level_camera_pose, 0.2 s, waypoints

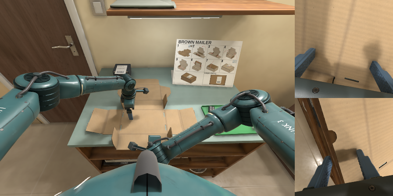R 26 560 240, -1 87 50, 1 -50 87, 50. L -89 543 456, 0 100 10, 0 10 -100, 110. Base. Head 0 45. Camera 564, 0 71 71, 100 0 0
R507640310499587550501450587050 L478636364500600510500510400110 B500500500 E500500

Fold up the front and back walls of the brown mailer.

R507633314499587549501451587050 L478638364500599511501511401110 E499500
